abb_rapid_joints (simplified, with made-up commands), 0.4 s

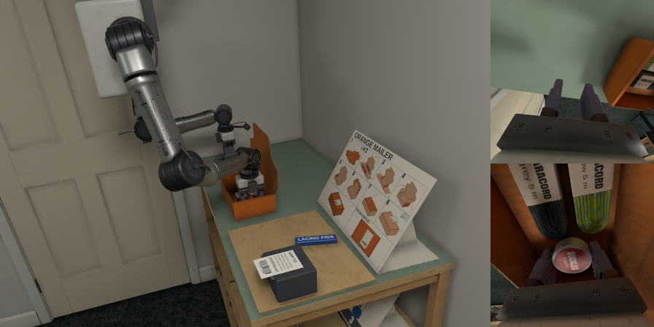R joints 8 25 -48 91 24 -79 -47, 344 -161 44, 0 1 -100, 100 2 0, 56. L joints -9 -1 -13 108 -3 -99 14, 329 148 124, 0 0 -100, 2 -100 0, 32. Torso joints 672. Base. Camera 106 -1311 727, 18 89 -41, 97 -24 -10
T_ROB_R: MoveAbsJ [8.4,25.1,-48.1,91.5,23.8,-78.9,-47.0], v10, fine, tool0;
T_ROB_R: g_MoveTo 56.3;
T_ROB_L: MoveAbsJ [-9.1,-1.1,-13.4,107.7,-3.3,-99.1,13.8], v10, fine, tool0;
T_ROB_L: g_MoveTo 32.4;
Set_torso [672.4];
Set_base [0.0,0.0,0.0];

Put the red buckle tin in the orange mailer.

T_ROB_R: MoveAbsJ [8.6,23.6,-48.8,86.2,22.9,-74.9,-48.0], v80, fine, tool0;
T_ROB_R: g_MoveTo 71.3;
Set_base [0.1,0.0,0.0];
